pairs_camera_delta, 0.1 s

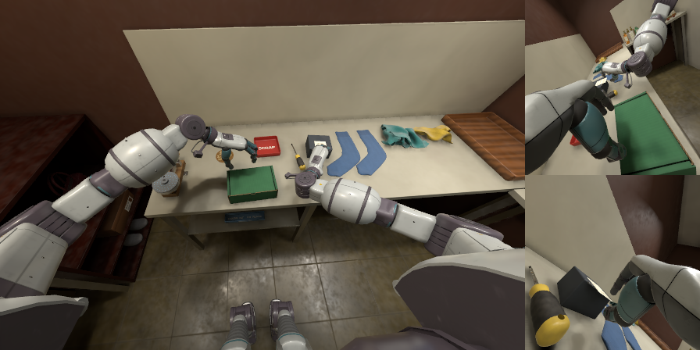R 302 -96 872, 53 -10 84, 25 -93 -27, 16, tips 21 32 153, 23 83 155, 9 55 93. L -89 -56 754, 16 57 80, -94 33 -4, 80, tips 22 -8 153, 30 -108 155, 6 -109 154. Base. Camera 733, 0 -59 -81

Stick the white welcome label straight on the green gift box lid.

R: position x=+2 y=-10 z=+8 grip=-1 thumb thumb_x=+1 thumb_y=+0 thumb_z=+0 index index_x=+0 index_y=+0 index_z=+0 middle middle_x=+0 middle_y=+0 middle_z=+0 | L: position x=+0 y=+0 z=+0 grip=+1 thumb thumb_x=+0 thumb_y=+0 thumb_z=+0 index index_x=+0 index_y=+0 index_z=+0 middle middle_x=+1 middle_y=+0 middle_z=+0 | base forward=+0 left=+0 turn_left=+0.0
